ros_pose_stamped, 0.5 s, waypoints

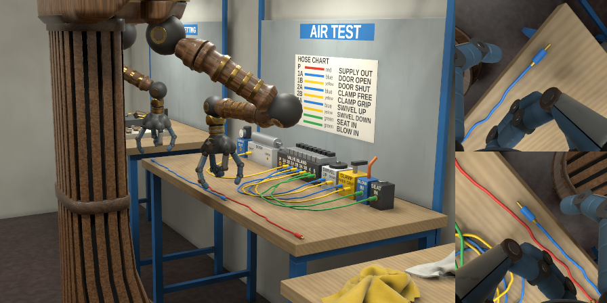R 338 -125 62, 1 -19 -98, -3 98 -19, 0, tips 0 35 115, 64 0 179, 0 -8 138, -64 0 179. L 331 547 70, 1 18 -98, 4 98 18, 0, tips 0 -35 115, 64 0 179, 0 8 138, -64 0 179. Base. Camera -643 -2087 628, 45 87 -20, 89 -46 0
right_pose: {position: {x: 0.3379, y: -0.1250, z: 0.0625}, orientation: {x: -0.018, y: 0.995, z: -0.094, w: 0.004}}
right_gripper: {position: 0.0000}
right_thumb: {thumb_x: 0.0000, thumb_y: 0.0349, thumb_z: 0.1145}
right_index: {index_x: 0.0642, index_y: 0.0000, index_z: 0.1790}
right_middle: {middle_x: 0.0004, middle_y: -0.0080, middle_z: 0.1382}
right_ring: {ring_x: -0.0641, ring_y: 0.0000, ring_z: 0.1791}
left_pose: {position: {x: 0.3309, y: 0.5466, z: 0.0695}, orientation: {x: 0.020, y: 0.996, z: 0.091, w: 0.002}}
left_gripper: {position: 0.0000}
left_thumb: {thumb_x: 0.0000, thumb_y: -0.0351, thumb_z: 0.1146}
left_index: {index_x: 0.0643, index_y: 0.0002, index_z: 0.1789}
left_middle: {middle_x: -0.0001, middle_y: 0.0077, middle_z: 0.1383}
left_ring: {ring_x: -0.0641, ring_y: -0.0002, ring_z: 0.1788}
base: {forward: 0.0000, left: 0.0000, turn_left: 0.000}

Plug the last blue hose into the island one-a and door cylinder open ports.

right_pose: {position: {x: 0.3336, y: -0.1212, z: 0.0562}, orientation: {x: 0.001, y: 0.996, z: -0.089, w: 0.003}}
right_thumb: {thumb_x: 0.0000, thumb_y: 0.0344, thumb_z: 0.1213}
right_index: {index_x: 0.0646, index_y: 0.0000, index_z: 0.1790}
right_middle: {middle_x: 0.0004, middle_y: -0.0158, middle_z: 0.1273}
right_ring: {ring_x: -0.0642, ring_y: 0.0000, ring_z: 0.1790}
left_pose: {position: {x: 0.3254, y: 0.5589, z: 0.0570}, orientation: {x: -0.005, y: 0.996, z: 0.088, w: 0.004}}
left_thumb: {thumb_x: 0.0000, thumb_y: -0.0344, thumb_z: 0.1213}
left_index: {index_x: 0.0644, index_y: 0.0002, index_z: 0.1787}
left_middle: {middle_x: -0.0001, middle_y: 0.0146, middle_z: 0.1285}
left_ring: {ring_x: -0.0645, ring_y: -0.0002, ring_z: 0.1789}
base: {forward: 0.0000, left: 0.0001, turn_left: 0.000}
